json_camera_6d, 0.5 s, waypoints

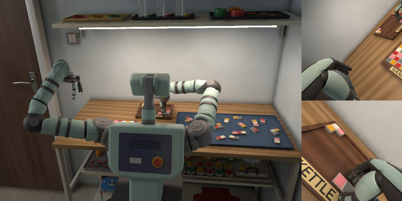R 77 74 1698, -1 96 28, 16 -28 95, 31, tips 13 17 105, 18 61 106, 4 61 106. L -396 -35 1443, 4 91 41, -15 41 -90, 81, tips 13 10 103, 18 -89 104, 3 -90 105. Base. Camera 1643, -3 -91 -41
{"right": {"position": [0.077, 0.074, 1.698], "rotation": [-0.987, -0.055, 0.149, 0.158, -0.277, 0.948], "gripper": 0.031, "thumb": [0.013, 0.017, 0.105], "index": [0.018, 0.061, 0.106], "middle": [0.004, 0.061, 0.106]}, "left": {"position": [-0.396, -0.035, 1.443], "rotation": [0.988, 0.026, -0.149, -0.147, 0.411, -0.900], "gripper": 0.081, "thumb": [0.013, 0.010, 0.103], "index": [0.018, -0.089, 0.104], "middle": [0.003, -0.090, 0.105]}, "base": [0.000, 0.000, 0.000]}

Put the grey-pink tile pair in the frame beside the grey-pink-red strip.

{"right": {"position": [0.219, 0.050, 1.656], "rotation": [-0.844, -0.210, 0.493, 0.534, -0.262, 0.804], "gripper": 0.031, "thumb": [0.013, 0.017, 0.105], "index": [0.018, 0.061, 0.106], "middle": [0.004, 0.061, 0.105]}, "left": {"position": [-0.395, -0.036, 1.442], "rotation": [0.989, 0.027, -0.149, -0.147, 0.410, -0.900], "gripper": 0.081, "thumb": [0.013, 0.010, 0.103], "index": [0.018, -0.089, 0.104], "middle": [0.003, -0.090, 0.105]}, "base": [0.000, 0.000, 0.000]}
